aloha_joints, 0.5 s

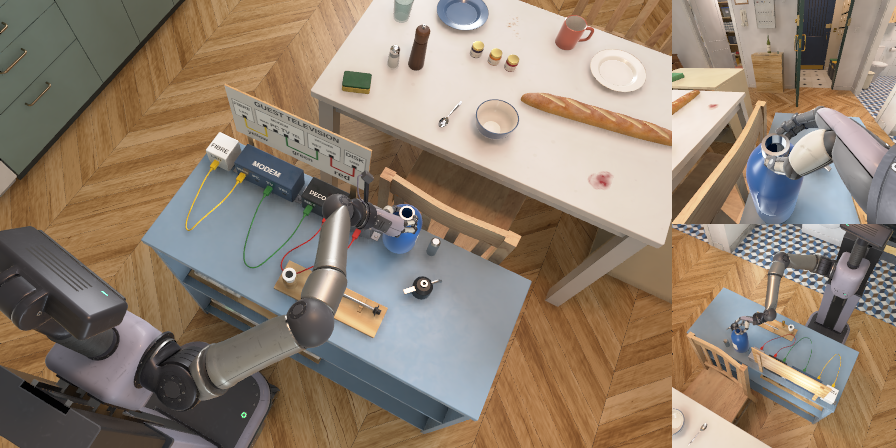R joints 128 43 36 83 59 72 -14, 639 -391 220, 74 -20 -65, -26 -97 0, 30, tips 11 19 104, 19 61 105, 5 61 103, -9 36 47. Torso joints 725. Base. Camera 62 -481 1352, 38 18 -91, 46 -89 1
[2.230, 0.750, 0.622, 1.448, 1.027, 1.261, -0.244, 0.37, 0.011, 0.019, 0.104, 0.019, 0.061, 0.105, 0.005, 0.061, 0.103, -0.009, 0.036, 0.047, 0.725, 0.000, 0.000, 0.000]

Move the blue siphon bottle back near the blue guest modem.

[2.453, 0.905, 0.568, 1.793, 0.978, 1.431, -0.180, 0.18, 0.017, 0.046, 0.094, 0.017, 0.042, 0.100, 0.005, 0.055, 0.102, -0.009, 0.036, 0.047, 0.724, 0.000, 0.000, 0.000]
